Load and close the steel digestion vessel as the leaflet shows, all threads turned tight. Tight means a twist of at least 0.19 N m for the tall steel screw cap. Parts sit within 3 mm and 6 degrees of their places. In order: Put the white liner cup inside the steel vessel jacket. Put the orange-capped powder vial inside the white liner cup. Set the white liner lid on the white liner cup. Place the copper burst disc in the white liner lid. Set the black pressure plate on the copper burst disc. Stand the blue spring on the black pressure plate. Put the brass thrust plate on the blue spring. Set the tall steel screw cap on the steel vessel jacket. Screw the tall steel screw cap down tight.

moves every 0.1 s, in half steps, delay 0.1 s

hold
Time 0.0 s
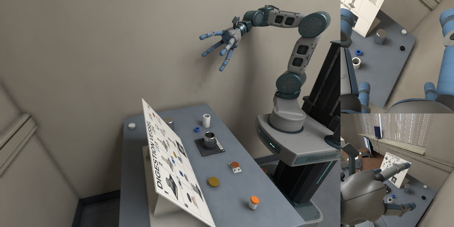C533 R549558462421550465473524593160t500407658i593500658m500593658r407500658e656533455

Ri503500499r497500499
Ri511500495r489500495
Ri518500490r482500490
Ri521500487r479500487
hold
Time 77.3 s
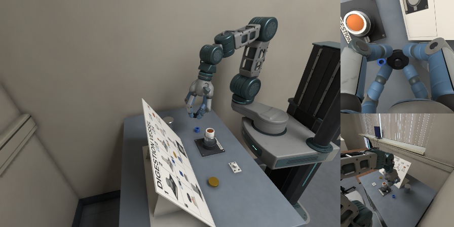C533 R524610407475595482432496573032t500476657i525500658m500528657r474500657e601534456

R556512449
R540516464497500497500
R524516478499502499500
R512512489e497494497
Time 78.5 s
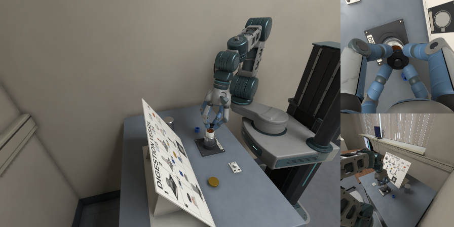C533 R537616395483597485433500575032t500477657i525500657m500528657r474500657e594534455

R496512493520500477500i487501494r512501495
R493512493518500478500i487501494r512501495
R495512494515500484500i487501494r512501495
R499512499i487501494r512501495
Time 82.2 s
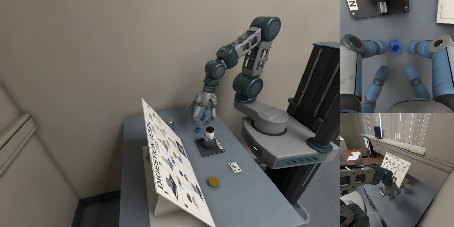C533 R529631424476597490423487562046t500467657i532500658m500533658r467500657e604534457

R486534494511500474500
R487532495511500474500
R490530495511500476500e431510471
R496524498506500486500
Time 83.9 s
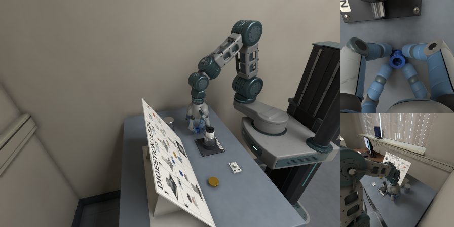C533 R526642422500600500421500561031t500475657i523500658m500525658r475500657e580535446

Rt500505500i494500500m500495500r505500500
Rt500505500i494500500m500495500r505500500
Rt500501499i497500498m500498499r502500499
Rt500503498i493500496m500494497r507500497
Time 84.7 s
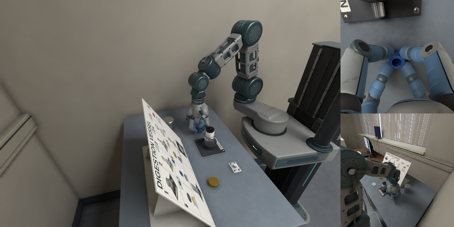C533 R526642422500600500421500561022t500480657i519500657m500520657r478500657e580535446

R501484501497502506500
R504468499494506514500
R504450496491508519500
R508434490489506524500
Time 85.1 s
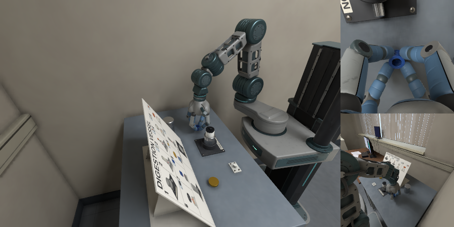C533 R527636422491599496423496564022t500480657i519500657m500520657r479500657e589534450

R509418481486506523500
R517412465483508520500
R522412450482508513500
R527424435484506506500
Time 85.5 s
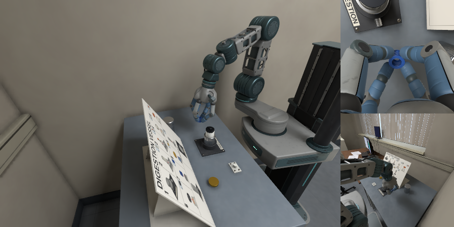C533 R530618415475596486428492569021t500480657i519500657m500520657r479500657e605534459

R529440425487506498500
R530462426490506492500
R526480433493506493500
R521496449496506496500
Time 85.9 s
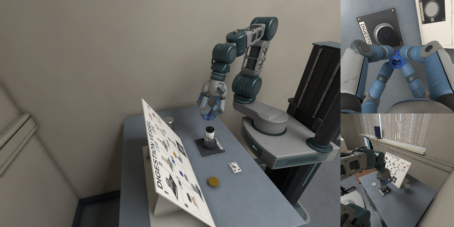C533 R536608399477595480431499573021t500480657i519500657m500520657r479500657e603535462

R514508468
R508510485497502500500
hold
hold
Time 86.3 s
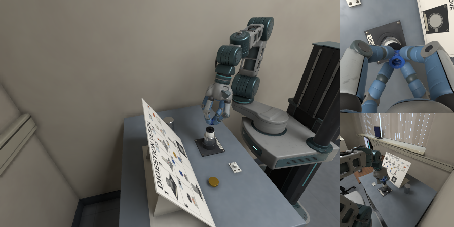C533 R538610395477595479433500574021t500480657i519500657m500520657r479500657e601535461

hold
R497504497508500490500
R495510494515500484500
R492514491519500480500
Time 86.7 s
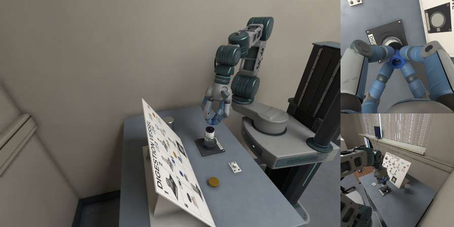C533 R538611395483597484433500574021t500480657i519500657m500520657r479500657e597534457

R492514491521500478500
R493514493521500478500
R493514493518500481500
R497512497510500488500
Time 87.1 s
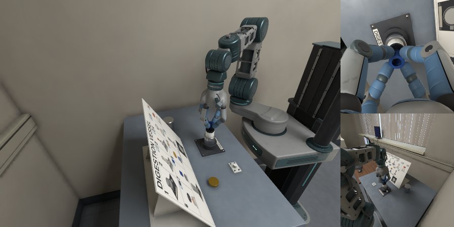C533 R537613393497600497433500574021t500480657i519500657m500520657r479500657e588533449

R500510500
R500508500
R500508500
R500506500
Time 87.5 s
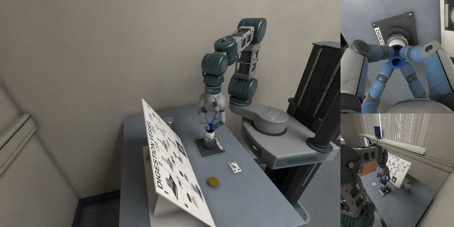C533 R537616393500600500433500574021t500480657i519500657m500520657r479500657e584533445

R500504500
hold
hold
hold
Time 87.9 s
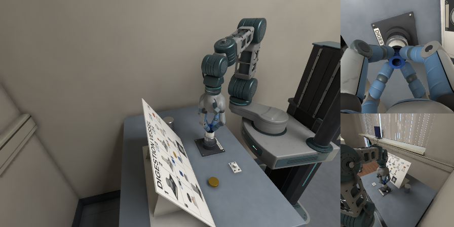C533 R537616393500600500433500574021t500480657i519500657m500520657r479500657e584533444

R500500500500502500500t500503498i494500497m500494497r507500497
Rt500499500i499500500m500499500r501500500
Rt500498500i502500500m500502500r498500500
R500498500t500496500i504500500m500504500r496500500
R500492500498498504500t500490500i513500499m500511499r489500499
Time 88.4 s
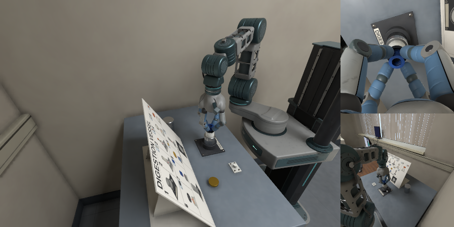C533 R537616393500600500434500575025t500478657i521500658m500522658r477500658e584533444

R500482497495496507500t500485500i518500499m500516499r484500499
R501472483491496511500i514500500m500513500r488500500
R500468465485496513500t500493500r494500500
R499476442482496516500i502500500
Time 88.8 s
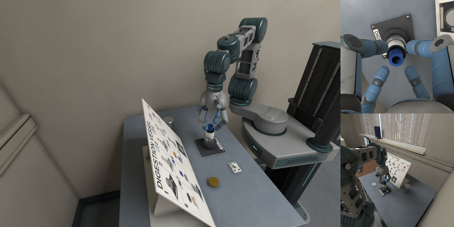C533 R536612391494600495432500573053t500464657i536500657m500536657r463500657e587533448

R497490422481496517500
R495506408481494515500
R495518402481494512500
R496532404484494509500
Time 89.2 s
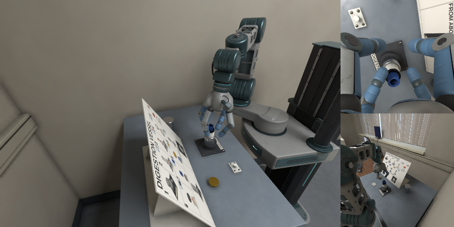C533 R535611373483597481429502571055t500463657i537500657m500537657r463500657e584533444

R495542408488494505500
R494548416491494502500
R495552426
R498554448497496500500e478516447
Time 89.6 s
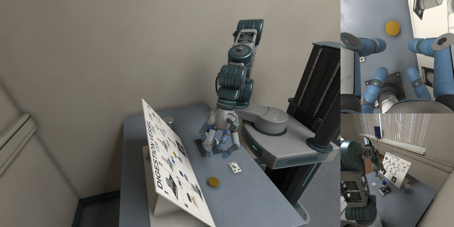C533 R534618356481595474427504568055t500463657i537500657m500537657r463500657e578534434

R497550464499496501500
R499538484499496501500
R499526493499496501500
hold
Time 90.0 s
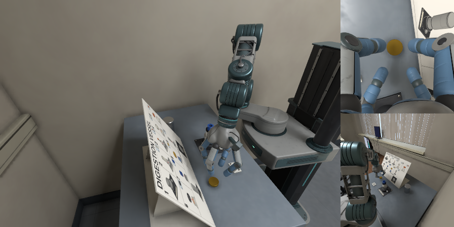C533 R534629347482594473425504566055t500463657i537500657m500537657r463500657e574537424

hold
hold
R500502500
R500504500501500499500
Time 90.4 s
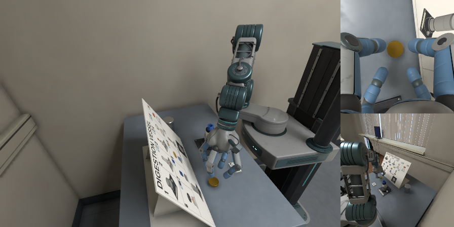C533 R534630347481594472424504565055t500463657i537500657m500537657r463500657e574537424

R496514496510500493500
R492526491519500488500
R491534487526500484500
R492534485528500483500
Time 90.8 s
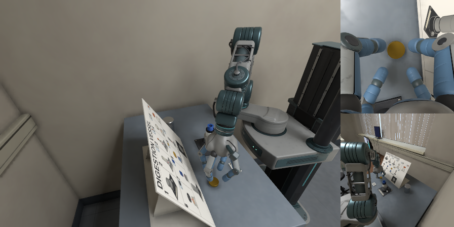C533 R533635346489598484424502566055t500463657i537500657m500537657r463500657e568539415

R494532487526500481500
R495530491523500484500
R497524497515500492500
R499518499506500497500
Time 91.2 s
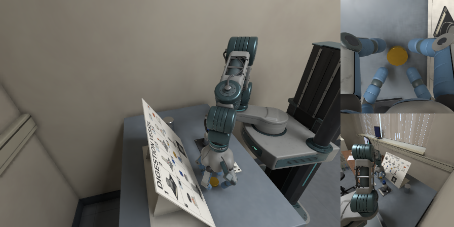C533 R532641345500600500425500566055t500463657i537500657m500537657r463500657e561544402

R500512500
R500508500
hold
hold
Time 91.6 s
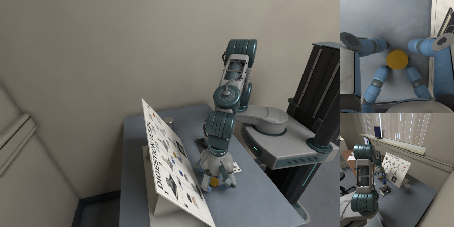C533 R532643345500600501425500566055t500463657i537500657m500537657r463500657e561545401

hold
Rt500504500i495500500m500496500r504500500
hold
Rm500496500r504500500
Rt500504500i495500500m500496500r504500500
Ri495500500m500496500r504500500
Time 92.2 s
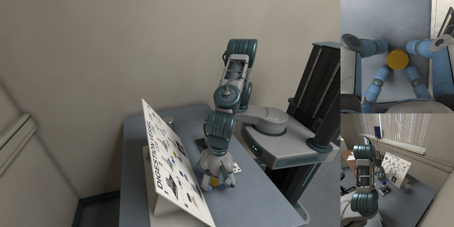C533 R532643345500600501425500566048t500467657i532500657m500534657r467500657e561545401

Rt500504500m500496500r504500500
Rt500504500i495500500m500496500r504500500
Ri495500500m500496500r504500500
Rt500504500m500496500r504500500
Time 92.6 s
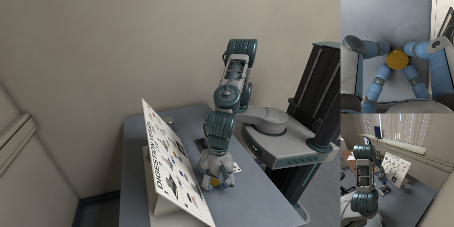C533 R532643345500600501425500566040t500471657i528500657m500530657r471500657e561545401

Rt500504500i499500500m500496500r501500500
Ri501500500m500501500r499500500
Rt500501499i495500498m500496498r504500498
Rt500504498i489500496m500491496r510500496
Rt500507497i484500494m500485494r516500494
R500494500499500501500t500507497i486500494
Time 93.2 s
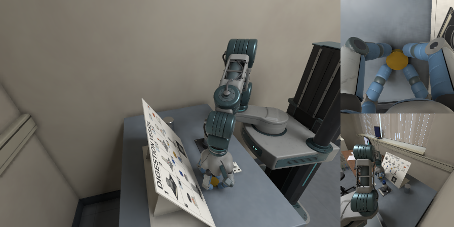C533 R532643345500600501425500566034t500474657i525500657m500527657r473500657e561545401

R500486500496502504500
R501472504491502505500
R502454509488504508500
R503436516484504512500
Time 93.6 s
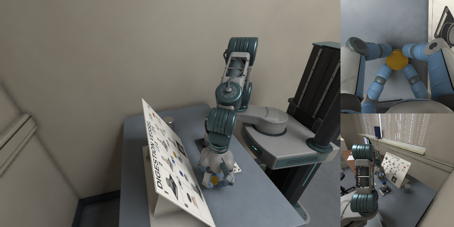C533 R532640345497600497425500566032t500475656i524500657m500526657r474500657e563543404

R504422529481504512500
R506416543481504512500
R507418558482504513500
R511424571485504513500
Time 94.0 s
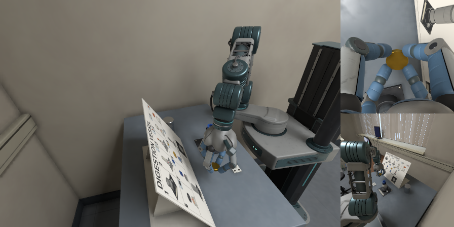C533 R532625350488598484427502569032t500475656i524500657m500526657r474500657e571537421

R512434584491504511500
R511446590497504508500
R512458594503506506500
R511468595
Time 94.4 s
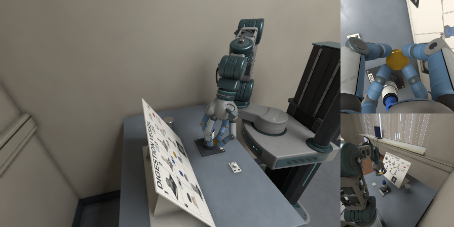C533 R535609370478595477429501571032t500475656i524500657m500526657r474500657e586534448

R511478595504504502500
R510488585506506500500e553502549
R508498571e546502536
R506506551501504499500e533502524
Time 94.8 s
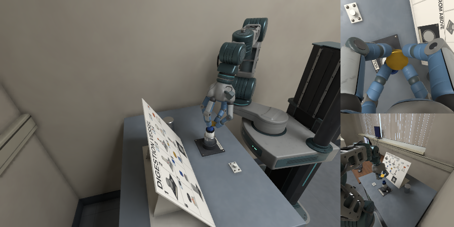C533 R537605387476595480432499573032t500475656i524500657m500526657r474500657e595534458

R503512530
R502512514
hold
hold
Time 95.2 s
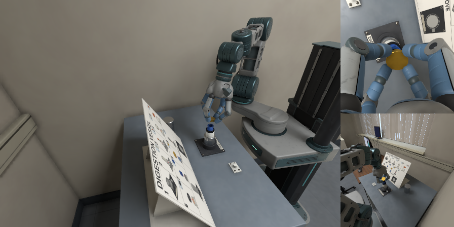C533 R538607395476595480433499574032t500475656i524500657m500526657r474500657e600535462

hold
hold
R497504497506500492500i487501494m499487495r514501494
R495508494515500484500i487501494m499487495r514501494
R492512491518500478500i487501494m499487494r514501494
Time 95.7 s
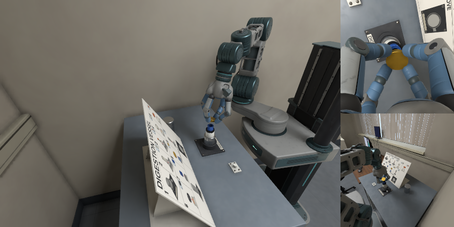C533 R538607395478596482433499574032t500475656i524500657m500526657r473500657e599535460

R493512493520502477500i487501494m499487494r514501494
R493512495518502478500i487501494m498487494r514501494
R495512494517500480500i487501494m498487494r514501494
R496512496510500488500i487501494m498487494r514501494
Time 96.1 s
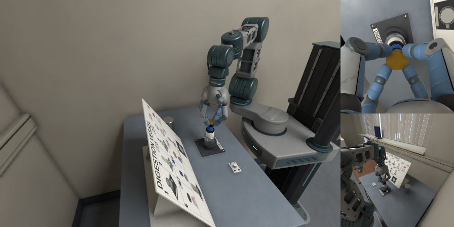C533 R537610394494600496433500575032t500475656i524500657m500526657r473500657e589533449

R499510499i487501494m498487494r514501494
R500508500i487501494m498487495r514501494
R501508501i487501494m498487495r514501494
R500506503i487501494m498487495r514501494
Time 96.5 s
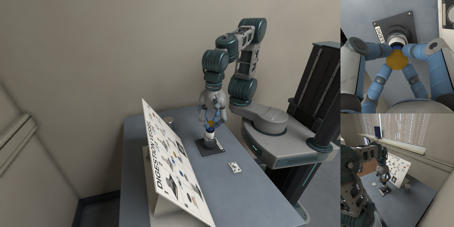C533 R537613393500600500433500575032t500475656i524500657m500526657r473500657e585533445

Ri487501494m498487494r514501494
R498500504i487501494m498487494r514501494
R500502503i487501494m498487494r514501494
Ri487501494m498487494r514501494
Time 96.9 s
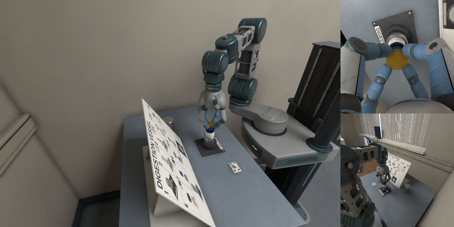C533 R536613394500600500433500575032t500475656i524500657m500526657r473500657e585533445

R500500500i487501494m498487494r514501494
Ri487501494m498487494r514501494
Ri487501494m498487494r514501494
Rt500505498i490501496m498490496r511501496
Rt500502500i497500499m499497499r504500499
Rt500499500i501500500m500501500r499500500
Rt500497500i503500500m500503500r497500500
R500500500500496500500t500495500i505500500m500505500r495500500
R499494501499474501500t500481500i520500500m500518500r482500500
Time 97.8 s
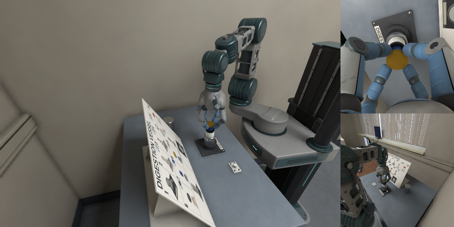C533 R536613394500600500433500575036t500473657i526500658m500528657r472500657e585533445

R497484503497448506500t500481501i521500500m500519501r481500500
R491474508494430511500i516500500m500515500r485500500
R481468515494422517500m500507500
R463470528495416521500r498500500
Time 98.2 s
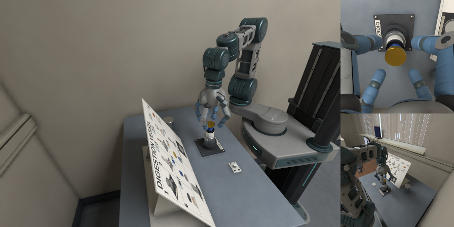C533 R535609395495600496409497542073t500454658i546500658m500546658r454500658e589533449

R449476539499410525500
R437484547506404530500
R428494552513402532500
R425502554520400531500
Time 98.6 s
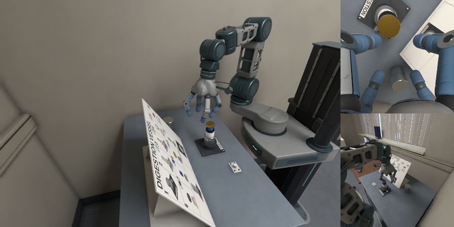C533 R523605403481597488405479476075t500453658i547500658m500547657r453500658e594533453

R424508553527400530500
R424514553531402526500
R425518552534404520500
R431522546533406516500
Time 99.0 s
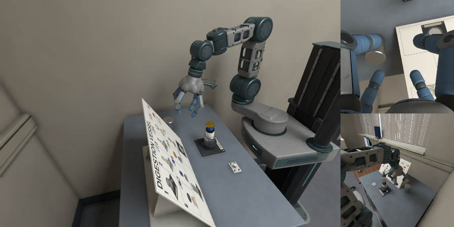C533 R509606413472595488444474421075t500453658i547500658m500547657r453500658e592533451

R440524541533410513500
R452524533531416513500
R462524524528422510500
R475520514524430508500
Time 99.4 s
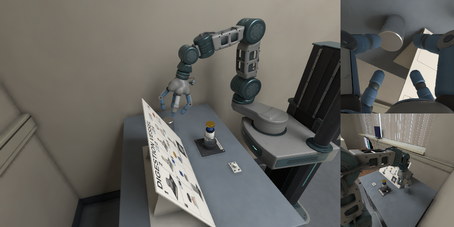C533 R496611423469595491508493401075t500453658i547500658m500547657r453500658e583534449

R487516506521440508500
R497510503513464505500
hold
hold
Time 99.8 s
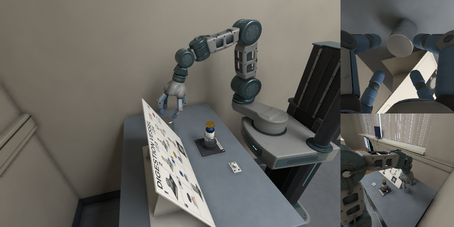C533 R492615425469595491548508413075t500453658i547500658m500547657r453500658e580534448

hold
R496512498503500489500e472510496
R489528497507500478500
R485536498508500471500
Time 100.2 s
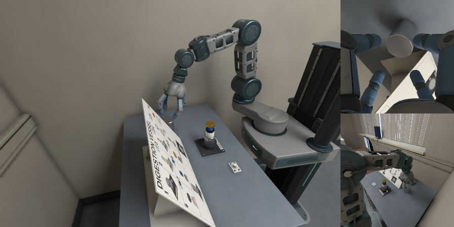C533 R492616425474596493549507413075t500453658i547500658m500547657r453500658e574536447

R485536495508500471500
R487532498508502471500
R490530498508502473500
R494524497505500485500
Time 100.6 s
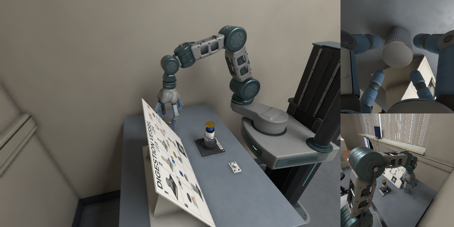C533 R490623424493600498549502413075t500453658i547500658m500547657r453500658e562540443

R499518499
R501510501
R500506500500500500500
R500504500
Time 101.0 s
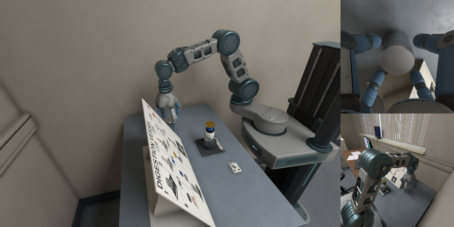C533 R489627424500600500550500413075t500453658i547500658m500547657r453500658e556542441

hold
hold
hold
Rt500505500i495500500m500495500r505500500
hold
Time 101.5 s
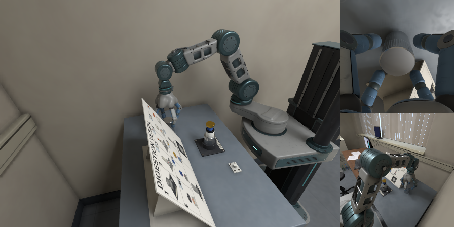C533 R489628424500600500550500413075t500453658i547500658m500547657r453500658e556542441

Rt500505500i495500500m500495500r505500500
Rt500505500i495500500m500495500r505500500
Rt500505500i495500500m500495500r505500500
Rt500505500i495500500m500495500r505500500
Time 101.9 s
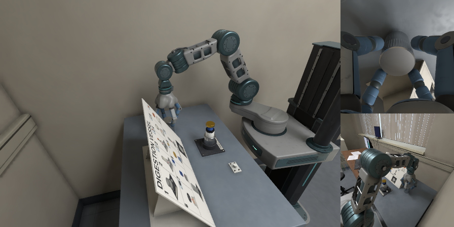C533 R489628424500600500550500413062t500460658i541500658m500541657r459500658e556542441

Rt500505500i495500500m500495500r505500500
Rt500505500i495500500m500495500r505500500
Rt500501500i495500500m500501500r501500500
Rt500505498i492500498m500492498r508500498
Rt500511496i484500494m500483494r516500494
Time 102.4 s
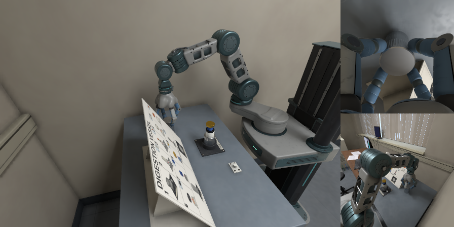C533 R489628424500600500550500413054t500464657i536500658m500537658r463500658e556542441

Rt500516494i478500491m500476491r524500491
R500498500500498500500
R500490500500490506500t500514495
R501480499498480513500
R507464499496472522500
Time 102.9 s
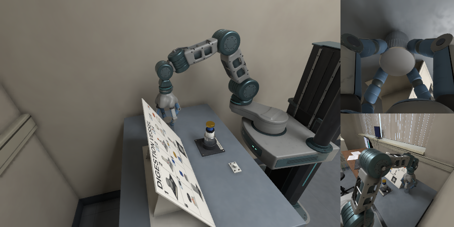C533 R489626424496600499556502417053t500465657i535500658m500536657r464500657e559541442

R510452496496468528500
R516434494497466530500
R525424488497462530500
R538418479500460524500
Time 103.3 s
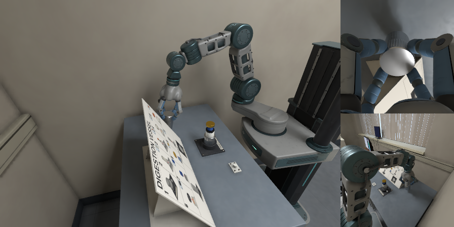C533 R492614423476597493574514434053t500465657i535500658m500536657r464500657e575536447

R551418470502460517500
R561424460505460509500
R570432455507458505500
R579442450507458502500
